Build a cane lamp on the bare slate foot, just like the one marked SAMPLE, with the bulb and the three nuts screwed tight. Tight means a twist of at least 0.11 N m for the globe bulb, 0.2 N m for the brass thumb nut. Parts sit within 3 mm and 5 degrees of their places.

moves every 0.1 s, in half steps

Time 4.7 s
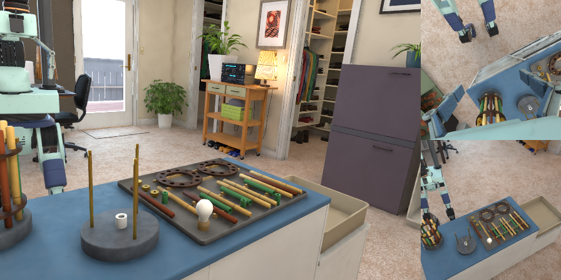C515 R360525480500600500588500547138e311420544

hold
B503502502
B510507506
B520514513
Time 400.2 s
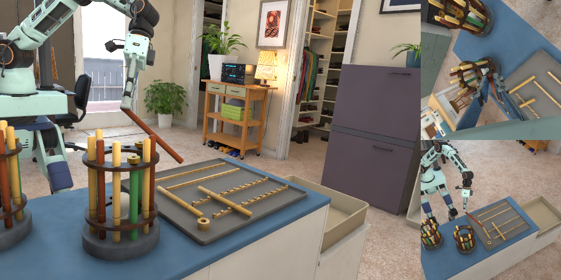C515 R445532453492588453478545587014e380449537

R502396456490458545500
R500398454488458545500
R500398454488460545500e520530480
R502398456490460545500
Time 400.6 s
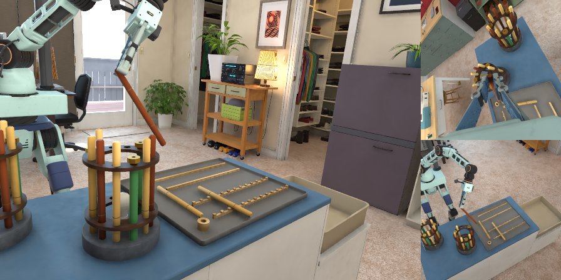C515 R445509443479579442439536570014e384454531

R502396456488458547500
R502398454488458547500
R504412453488458547500
R504436453490460545500
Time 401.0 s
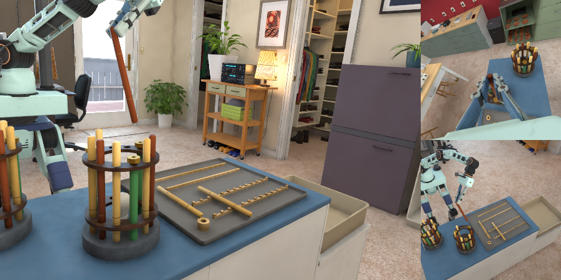C515 R445488433475565428412514544014e386460524

R505496461491466537500
R503554470492474527500
R505570484495484514500
R504558496499494506500
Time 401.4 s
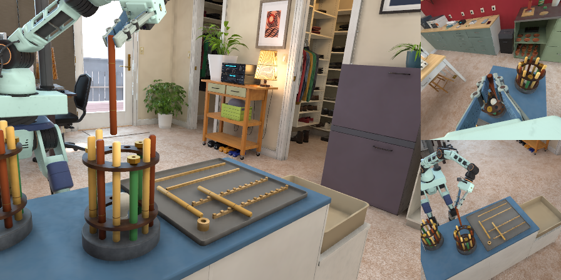C515 R445496428476557422404500529014e387459528

R502534500
hold
hold
hold
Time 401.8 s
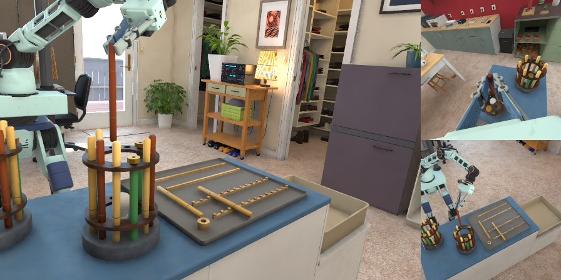C515 R446499428476557422404499529014e387460529

hold
R500504500
R498508500
R498510500
R498510500
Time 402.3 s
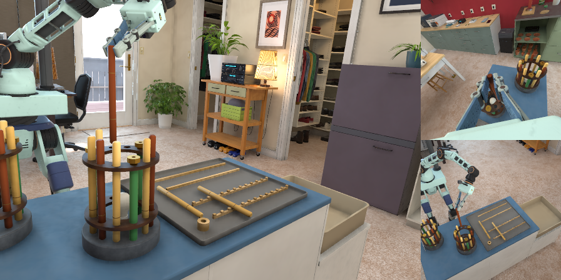C515 R445500428476557422404499529014e387459529

R498512500
R500512500
R500510500
R500512500
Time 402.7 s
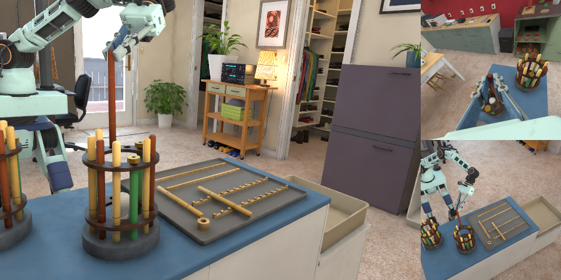C515 R445503428476557422404499529014e387459529

R500512500
R500512500
hold
hold
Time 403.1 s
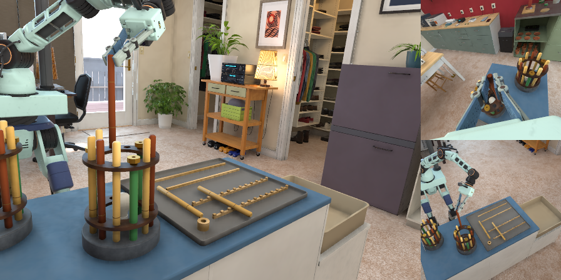C515 R445505428476557422404499529014e388460530

R500500500
hold
hold
R500512500
R502530500
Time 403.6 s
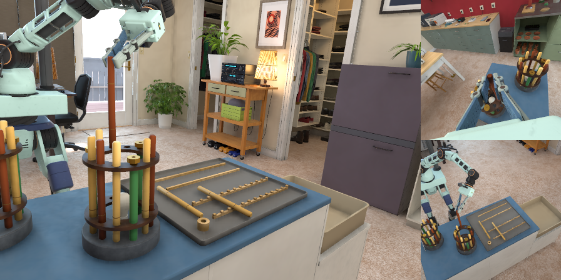C515 R445507428476557422404500529014e388460530

R504556500
R504578500
R504590498500498502500
R502592498
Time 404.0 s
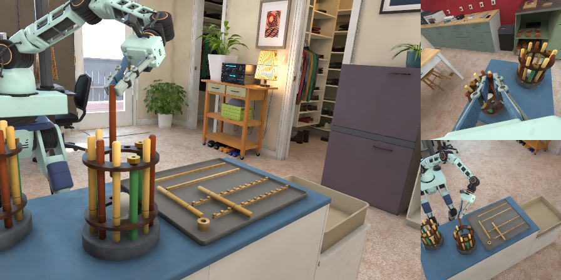C515 R446522428476557422404499529014e391465530

R502578498502500502500
R502560498
R502544498
R500536500
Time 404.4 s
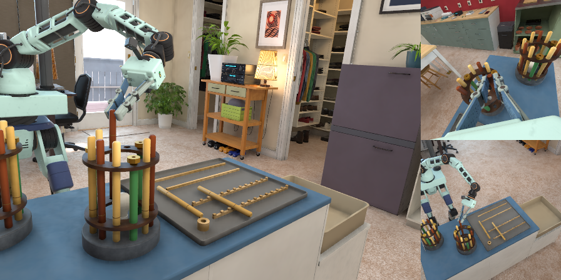C515 R446537427475557422404498529015e394471530

R500538500
R502556500
R502546498
R502528500
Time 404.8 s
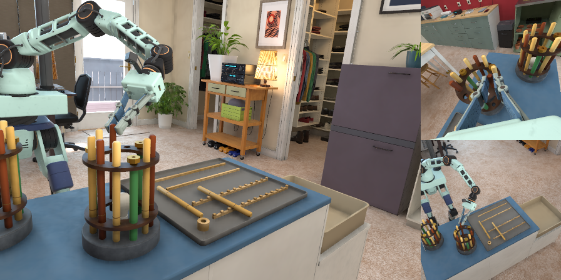C515 R446546428475557422404498529014e396474530

R502514498500500500500
hold
hold
R500500500
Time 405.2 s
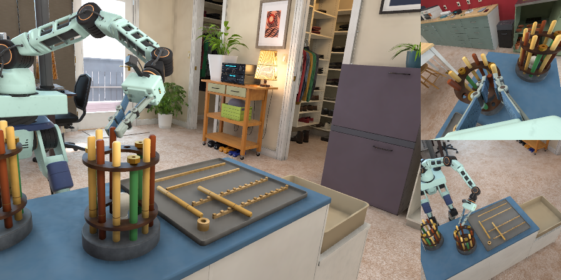C515 R446547428474557422405498530014e396476530

hold
hold
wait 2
R500500500500500500510
R500500500500500500507
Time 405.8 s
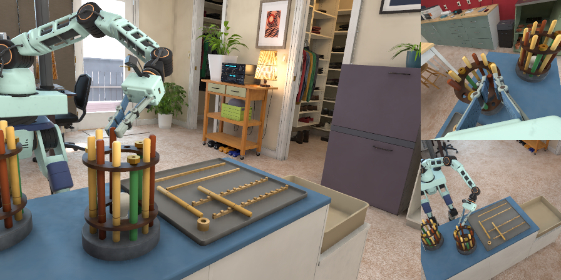C515 R446547428475557422404498529016e396475530

hold
hold
hold
hold
R500484498
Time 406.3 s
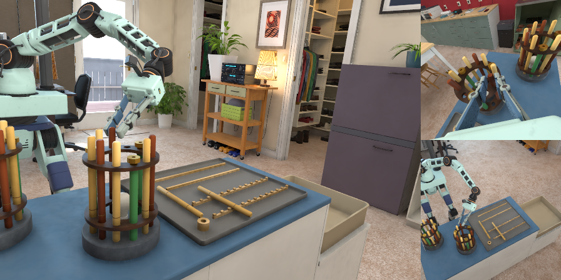C515 R446547428475557422404498529022e396475530

R500466498
R500444500
R500436500
R500442500
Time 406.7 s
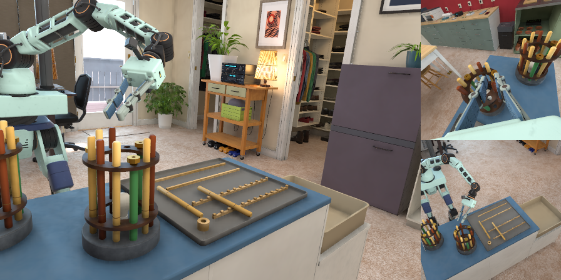C515 R446535428475557422404498529022e394470530

R498460500
R500478500
hold
hold
hold
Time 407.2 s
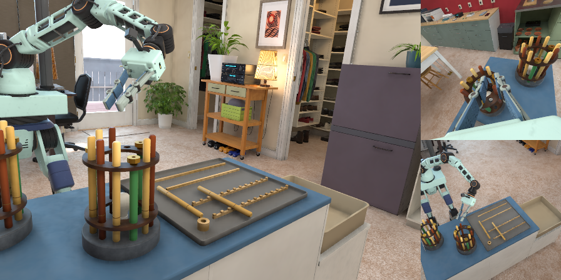C515 R446531428475557422404498529022e392468530

B504502500
B516507500
B529513499
B538516499
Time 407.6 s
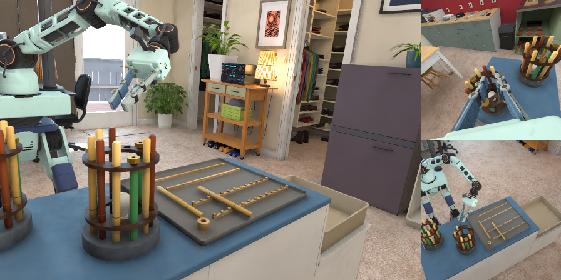C515 R450530426475557422404498529022e399468527

B536516499
B526511499
hold
hold
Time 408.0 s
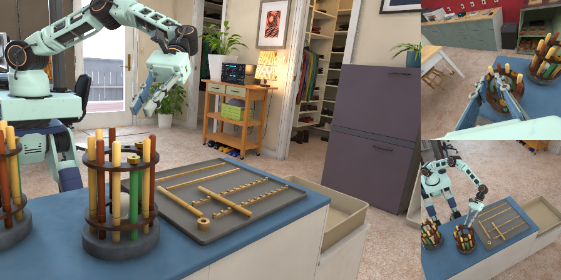C515 R464531419474557422405497530022e410468521

hold
hold
hold
hold
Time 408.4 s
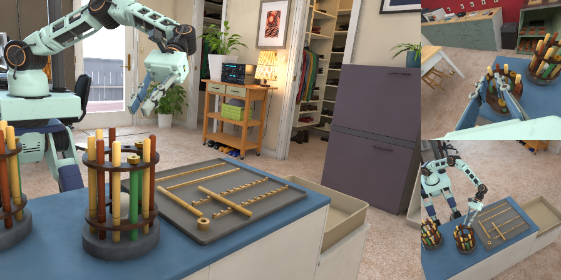C515 R462531419474557422405498530022e409468521

R505502508501506494506
R510508519503514486500
R519524533506524473500
R526540544509532461500
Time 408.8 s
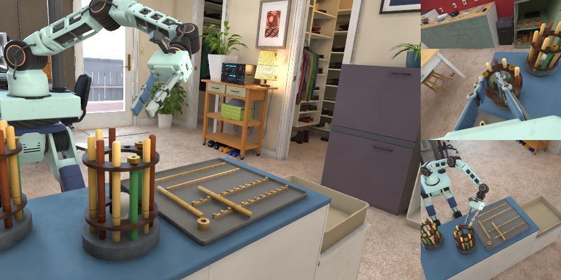C515 R465533423473562426408508540028e410470520

R530550552510538457500
R531550554510540455500
R531552554510540453500
R531550556510540453500
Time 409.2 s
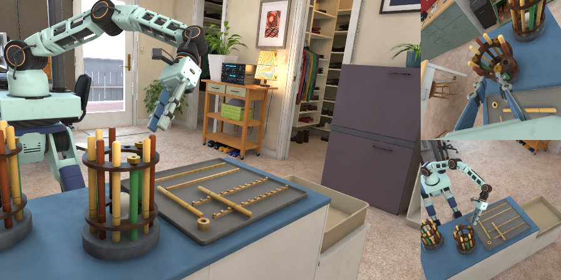C515 R471544435477576439431532565028e412473520

R533550555510540455500
R533550553510542455500
R533548553510540453500
R533548555510540453500
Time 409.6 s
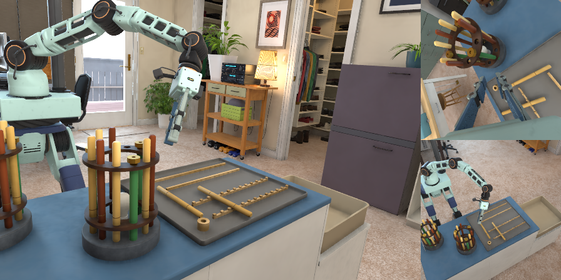C515 R478555447488586451469544584028e412472522

R533548555510540453500
R533550553512540453500
R533548553512540453500
R533548553510540455500
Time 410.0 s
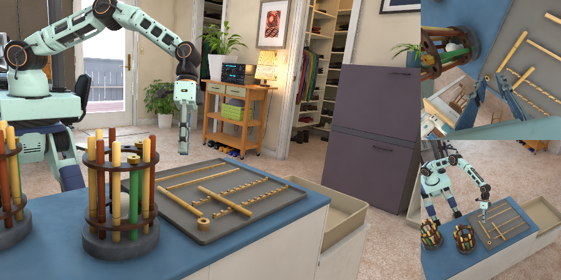C515 R485566459505591459512540591028e411468528

R533550555510540455500e500494544
R533546553510540453500
R532546551510540453500
R532548551510538455500
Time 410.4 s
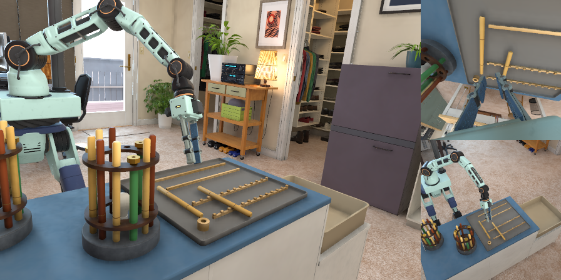C515 R492576471525589461551522583028e411468538

R530556552510538457500
R528562546509534461500
R519558531506522475500
R507548511501508490500
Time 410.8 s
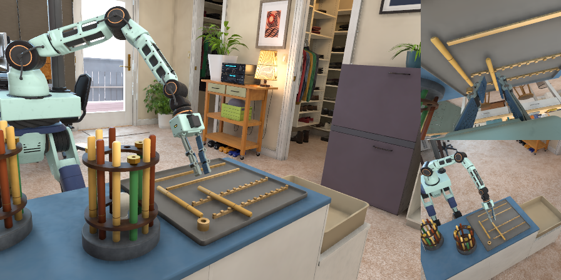C515 R498588480538583459572502569028e414476547

R502526502
R500510502
hold
hold
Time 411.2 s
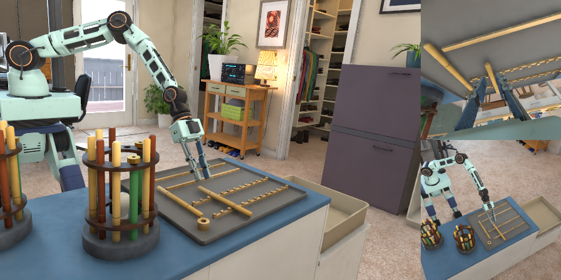C515 R498593480539582458573500568028e415478548

hold
R500512500
R498524500
R498534500
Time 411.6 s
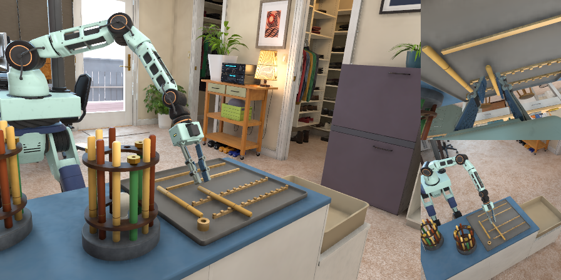C515 R498595480539582458573500568028e416480547

R500536500
R502534500
R500530500
R500516500
